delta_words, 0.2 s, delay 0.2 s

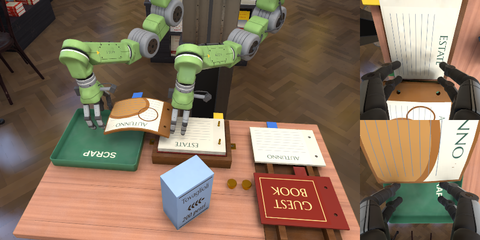R -283 651 694, 12 99 -1, -7 0 -100, 80, tips 19 -48 146, 18 48 147, -18 48 147, -18 -48 147. L -6 651 670, -12 99 1, -9 0 -100, 80, tips 18 48 147, 18 -48 147, -18 -48 147, -18 48 147. Base. Camera 1609, 0 69 72, 100 0 0

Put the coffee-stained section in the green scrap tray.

R right 0 tipaway 0 close 1t500500501i500499500m500500500r500500500 L left 1 tipaway 0 open 1t500500501i500500500m500500500r500500499 B500491499
